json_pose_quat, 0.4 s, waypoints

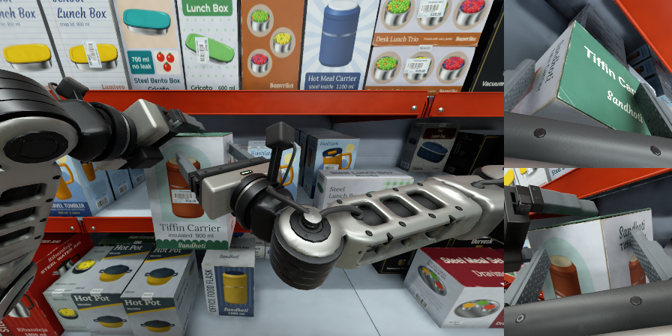R 427 74 1283, 77 60 23, 61 -79 -1, 89. L 477 155 1292, 94 -20 -29, -1 -84 54, 110. Camera 134 0 1365, 94 0 -34, 0 -100 0
{"right": {"position": [0.427, 0.074, 1.283], "rotation": [0.256, -0.590, -0.198, -0.740], "gripper": 0.089}, "left": {"position": [0.477, 0.155, 1.292], "rotation": [0.234, 0.788, 0.154, 0.548], "gripper": 0.110}}

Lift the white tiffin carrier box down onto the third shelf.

{"right": {"position": [0.413, 0.034, 1.238], "rotation": [0.319, -0.543, -0.233, -0.741], "gripper": 0.085}, "left": {"position": [0.464, 0.093, 1.247], "rotation": [0.252, 0.789, 0.137, 0.543]}}
